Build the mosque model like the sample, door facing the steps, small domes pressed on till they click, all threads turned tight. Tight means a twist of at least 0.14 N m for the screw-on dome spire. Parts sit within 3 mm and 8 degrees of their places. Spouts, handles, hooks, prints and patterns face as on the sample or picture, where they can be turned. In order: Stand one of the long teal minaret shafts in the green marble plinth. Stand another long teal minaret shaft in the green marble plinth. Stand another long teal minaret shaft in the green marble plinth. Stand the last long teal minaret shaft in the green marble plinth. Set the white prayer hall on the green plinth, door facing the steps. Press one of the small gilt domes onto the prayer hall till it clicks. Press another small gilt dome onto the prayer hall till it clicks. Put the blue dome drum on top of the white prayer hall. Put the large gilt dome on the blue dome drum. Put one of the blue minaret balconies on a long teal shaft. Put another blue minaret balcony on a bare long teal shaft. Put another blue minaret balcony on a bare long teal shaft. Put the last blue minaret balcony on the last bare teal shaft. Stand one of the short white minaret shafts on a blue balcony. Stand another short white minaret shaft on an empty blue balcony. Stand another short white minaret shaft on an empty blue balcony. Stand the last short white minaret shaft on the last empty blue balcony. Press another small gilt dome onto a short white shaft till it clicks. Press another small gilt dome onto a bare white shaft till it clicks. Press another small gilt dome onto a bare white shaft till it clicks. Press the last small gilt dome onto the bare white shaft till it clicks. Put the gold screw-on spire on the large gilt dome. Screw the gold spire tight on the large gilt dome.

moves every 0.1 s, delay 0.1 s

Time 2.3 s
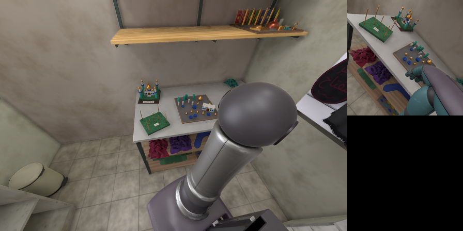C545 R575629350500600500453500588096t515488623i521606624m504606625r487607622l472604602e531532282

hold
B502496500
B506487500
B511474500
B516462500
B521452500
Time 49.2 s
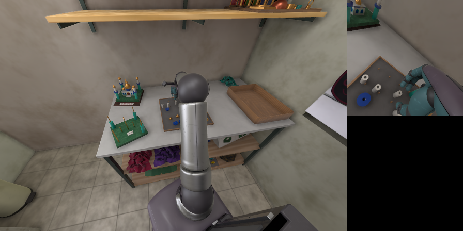C545 R505636440499600500481500598031t515524624i523570625m506570625r490541566l478539559e515555332

R535508544501512499500
R528509534
R521509525501504500500
R512507515
R506503507
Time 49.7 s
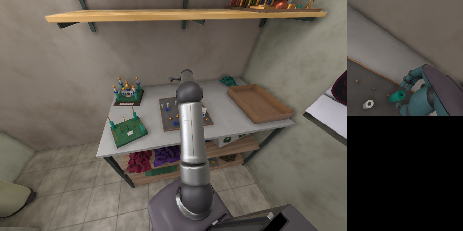C545 R517639455500600500494500600031t515524624i523570625m506570625r490541566l478539559e517567342

hold
hold
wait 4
R499499498
hold
hold
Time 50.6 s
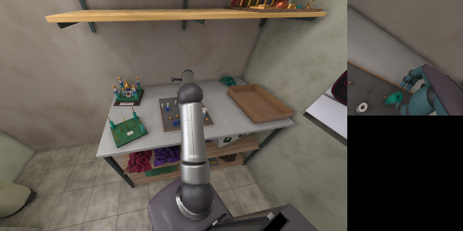C545 R518640456500600500494500600031t515524624i523570625m506570625r490541566l478539559e517568343

R500499499
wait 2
R500504499
R500509499
R500514499
R501515499
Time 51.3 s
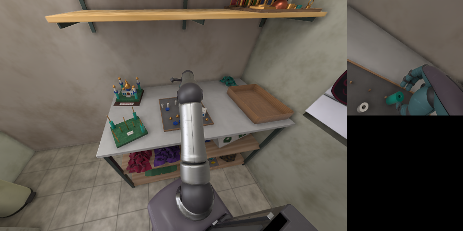C545 R518642456500600500494500600031t515524624i523570625m506570625r490541566l478539559e517568343

R501513499
R501510499
hold
hold
hold
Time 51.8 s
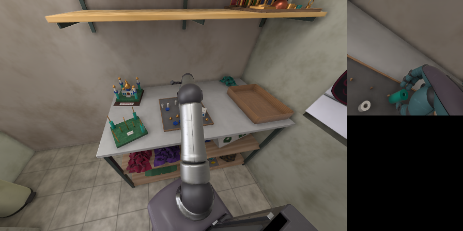C545 R518646456500600500494500600031t515524624i523570625m506570625r490541566l478539559e517569344

hold
Rt500504500i500496500m501496500
hold
Ri500496500m500496500
Rt500503500i500496500m500496500
Rt500503500i500496500m500496500
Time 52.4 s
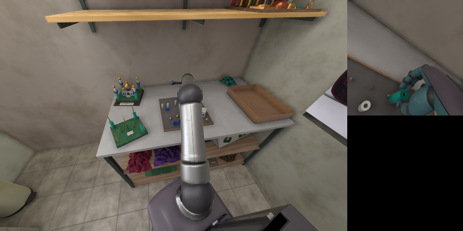C545 R518647456500600500494500600023t515528624i523566625m506566625r490541566l478539559e517569344

Ri500496500m500496500
Rt500503500i500496500m500496500
Rt500498500i500498500m500496500
Rt501505499i500498499m500499499r500500499
Rt501512497i499496498m500497498r500500497l501501498
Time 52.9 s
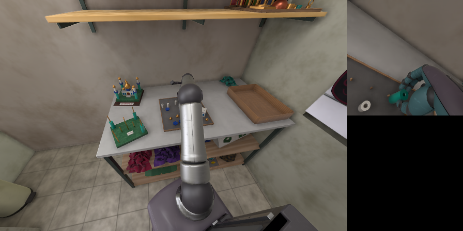C545 R518646456500600500494500600019t515528624i524561625m507561625r490540566l478539559e517569344

R499498499t502519495i499494498m499495497
R499487498t501516495m499493497r500500497l501501497
R497475496t501515495i499492498m499492497r500500497
R489464486i499491497m500492497l501500498
R478459475500498500500t501514496r500500497l500500498
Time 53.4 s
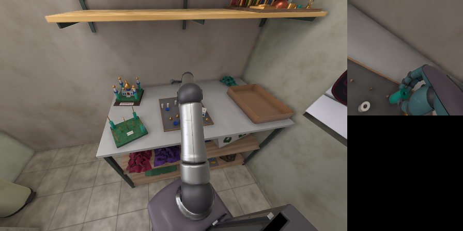C545 R518643456500600500494500600015t515532624i524562625m506562625r490541562l479540556e517568343

R466464462500496499500l500500498
R458471453500493499500
R453480448500492500500t501515495i498492498r500501497l500501498
R451485446499491500500
R450487446499490500500
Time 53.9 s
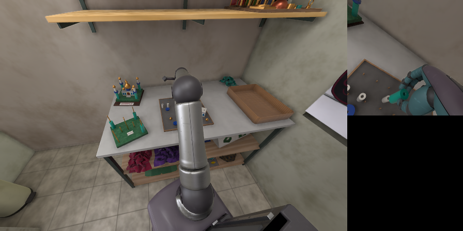C545 R502630438500600501486499599015t515531624i524562625m506561625r490541558l478541553e511552327

R450488445499490500500r500501498l500501498
R450488445500490500500
R451488445500490500500
R451488445500489500500
R451488445499489500500
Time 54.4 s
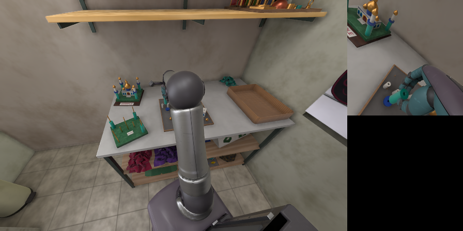C545 R482626417500600501472500596015t515531624i524562625m506561625r490542556l478542551e508542310

R451488445499489500500
R451488446500490500500
R451488446500490500500
R451488446500490501500
R451488446499490501500
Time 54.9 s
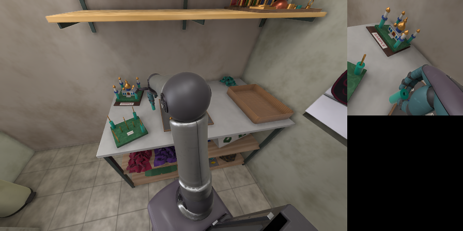C545 R462621395500600501459500591015t515531624i524562625m506561625r490542556l478542551e508537295

R451488446499490500500
R451488446499490500500
R451488446500490500500
R451488445500490500500
R451487445500490500500
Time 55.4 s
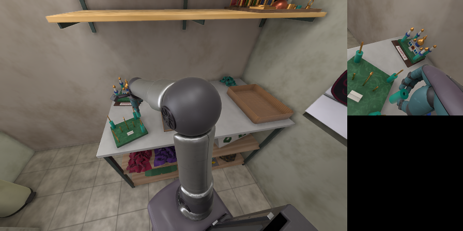C545 R442617374500600500447500585015t515531624i524562625m506561625r490542556l478542551e509534286

R452488446500490500500
R453488447500490501500
R456489450500492501500
R461491455500494501500
R469495464
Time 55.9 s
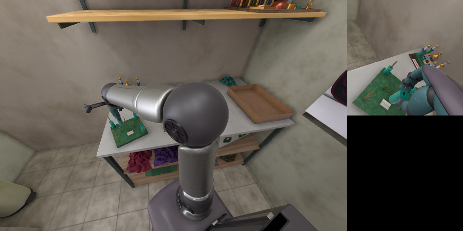C545 R425613356500600501438500578015t515531624i524562625m506561625r490542556l478542551e510534282

R476498473
R486500483
hold
R499500496499500500500
hold
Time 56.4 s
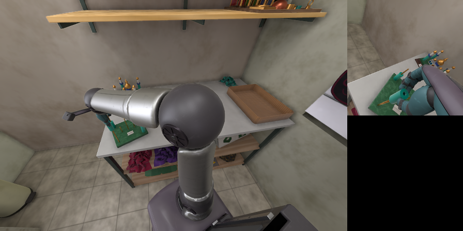C545 R417612347500600501436499577015t515531624i524562625m506561625r490542556l478542551e508534281

hold
hold
R503501500500500502500
R504502500500500504500
R504505500500500504500
R503507500
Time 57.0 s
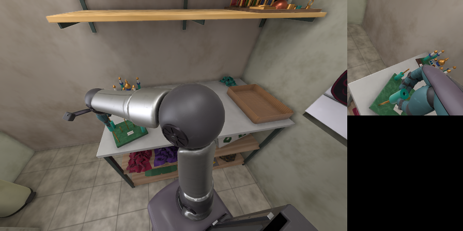C545 R417613347499600500436499577015t515531624i524562625m506561625r490542556l478542551e508534281

R502510500
R502512500
R501516500
R501520500
R501525500
